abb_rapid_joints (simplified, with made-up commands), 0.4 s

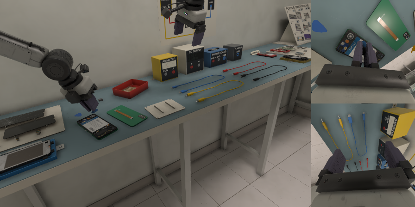R joints 55 52 -89 136 36 -82 -22, 361 -179 1089, 34 6 -94, 88 32 34, 94. L joints 53 55 -118 118 21 -38 67, 287 215 913, 17 -31 -94, -50 -85 19, 8. Torso joints 573. Base. Camera -333 115 1193, 87 -18 -45, -25 -96 -9
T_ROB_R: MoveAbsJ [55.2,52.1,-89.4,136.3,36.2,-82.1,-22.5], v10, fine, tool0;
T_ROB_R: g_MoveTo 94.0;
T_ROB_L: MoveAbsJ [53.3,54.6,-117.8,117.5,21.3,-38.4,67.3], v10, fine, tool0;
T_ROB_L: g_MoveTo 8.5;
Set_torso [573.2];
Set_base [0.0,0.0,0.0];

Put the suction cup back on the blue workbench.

T_ROB_R: MoveAbsJ [55.1,52.1,-89.4,136.2,36.1,-82.0,-22.5], v10, fine, tool0;
T_ROB_L: MoveAbsJ [47.1,47.2,-105.5,114.4,18.5,-60.9,92.4], v150, fine, tool0;
T_ROB_L: g_MoveTo 0.0;
Set_base [0.1,-0.1,0.0];
